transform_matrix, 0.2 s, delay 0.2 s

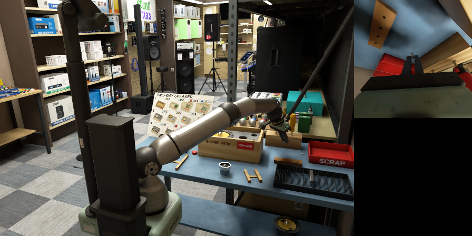R 729 -432 88, 29 -33 -90, 75 67 -1, 8. Base. Camera -688 -463 655, 86 40 -31, 40 -91 -4
matrix: -0.601 0.746 0.288 0.729 0.669 0.666 -0.330 -0.432 -0.438 -0.006 -0.899 0.088; gripper: 0.008
base: 0.000 0.000 0.000

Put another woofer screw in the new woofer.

matrix: -0.403 0.895 0.190 0.697 0.702 0.435 -0.564 -0.398 -0.588 -0.093 -0.804 0.158; gripper: 0.006
